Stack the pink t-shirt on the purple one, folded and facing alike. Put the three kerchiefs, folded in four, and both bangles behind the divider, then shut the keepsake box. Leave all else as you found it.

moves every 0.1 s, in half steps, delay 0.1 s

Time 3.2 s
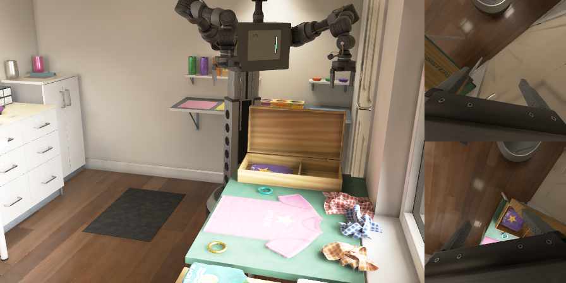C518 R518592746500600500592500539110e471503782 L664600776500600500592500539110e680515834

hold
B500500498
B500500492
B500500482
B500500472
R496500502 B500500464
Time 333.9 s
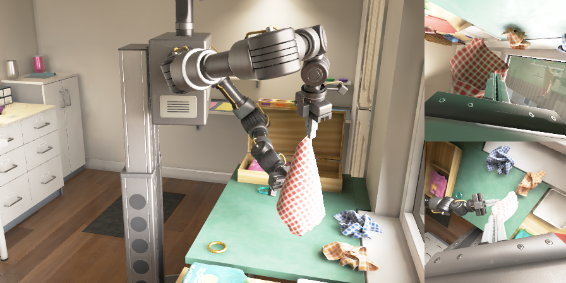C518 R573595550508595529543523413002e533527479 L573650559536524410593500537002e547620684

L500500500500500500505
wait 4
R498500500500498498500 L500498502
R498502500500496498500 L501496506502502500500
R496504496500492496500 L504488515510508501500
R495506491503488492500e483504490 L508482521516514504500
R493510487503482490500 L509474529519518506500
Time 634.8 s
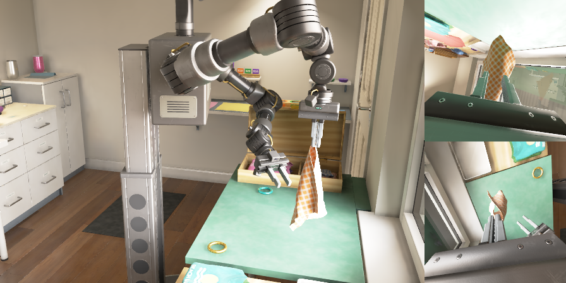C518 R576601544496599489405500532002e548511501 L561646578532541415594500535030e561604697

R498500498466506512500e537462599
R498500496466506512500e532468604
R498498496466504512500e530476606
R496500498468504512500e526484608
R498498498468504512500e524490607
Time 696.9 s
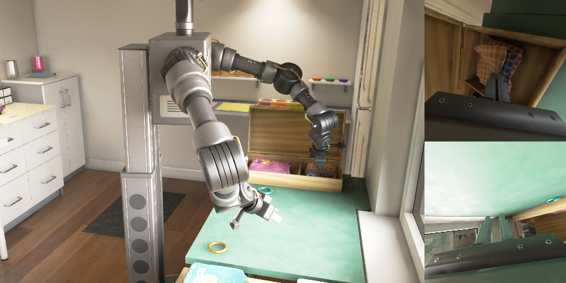C518 R553667558562562548440499580018e506588472 L618670678519582554480557420002e576572673

hold
L500500498
L498504498
L498508496
L498512496502500500500
L499512494
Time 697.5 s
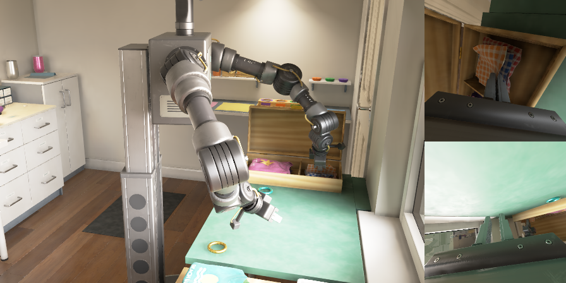C518 R553667558562562548440499580018e506588472 L618671678519582554480557420002e576573672

L497512494
L498510496502502498500
hold
L498504500
hold
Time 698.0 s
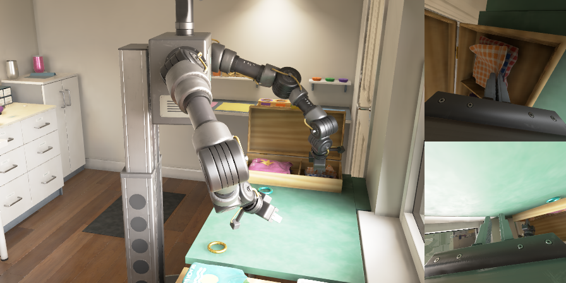C518 R553667558562562548440499580018e506588472 L618674677520581555480559422002e575576669

hold
hold
L500500500500498500513
hold
hold
hold
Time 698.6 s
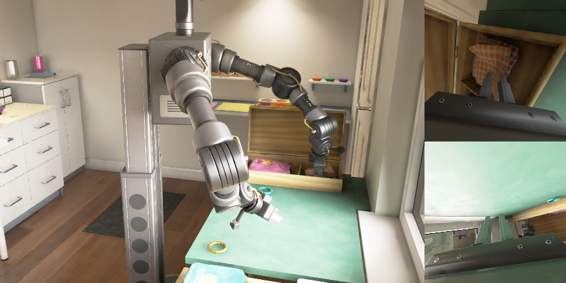C518 R553667558562562548440499580018e506588472 L618674677519581556481559421015e574576669

L500498500
hold
L500498498
L498496496
L497494492
L495492487
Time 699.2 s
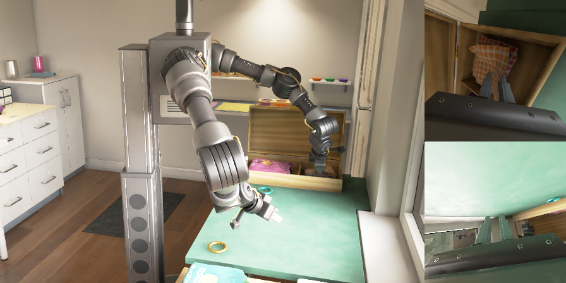C518 R553667558562562548440499580018e506588472 L618673676519581556481559421015e574576669

L494492485
L494490485
L496490483
L496488483
L496484483
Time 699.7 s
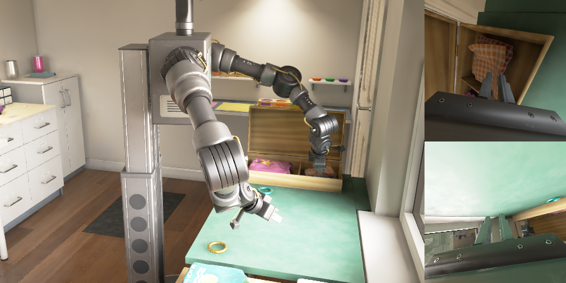C518 R553667558562562548440499580018e506588472 L617671672520581555481559421015e575575667

L494480485
L492476485
L492470485
L494468485
L493472487
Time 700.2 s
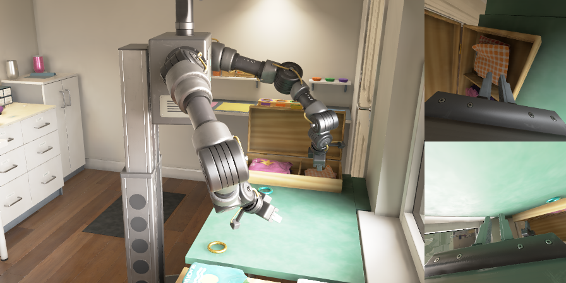C518 R553667558562562548440499580018e506588472 L615665668520581555481559421015e575571666

L493480491
L498488496
L500496498
hold
hold
hold
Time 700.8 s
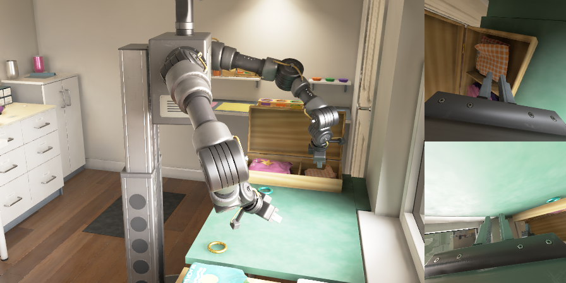C518 R553667558562562548440499580018e506588472 L614662666520581556481559421015e576567666

R498500500500500500512 L496498500498502502515
R494500497498500502500 L490498497
R483498490495500505500 L479494489494500501500
R476498483491500511500 L466492482490500503500e508468517
R466498478488500515500 L452488476483500504500e511454525
R460496477488498517500 L445488473481500504500e511452525
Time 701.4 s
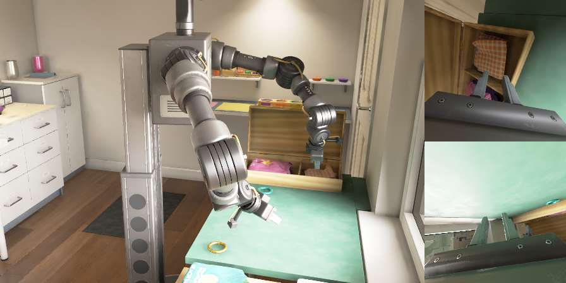C518 R550667556560566546440500580030e504586471 L610661664519583552479555419030e577564669

R457498475486498518500 L441490473481500506500e509460527
R459500475486498520500 L439494475481500506500e507472529
R458502477486498520500 L438500477481500506500e504482531
R458506481484498520500 L440510481483500506500e502498530
R453512486484498520500e498492496 L439520485485500506500
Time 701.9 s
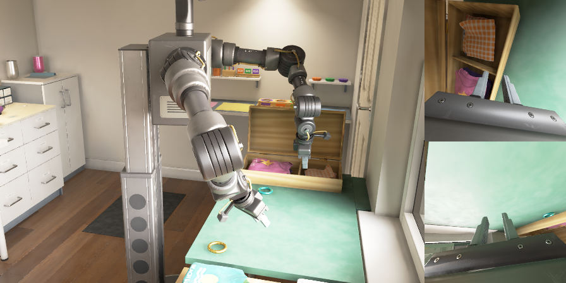C518 R539667549546581537438500579030e502578467 L594659657515592536477539411030e579555677

R455512489486498520500 L439522485485500506500
R455512489486498520500 L439524485485500506500
R455510489484498520500 L439524485485500504500
R455512489484498520500 L439524487485500504500
R455512489484498520500 L439524487483500506500
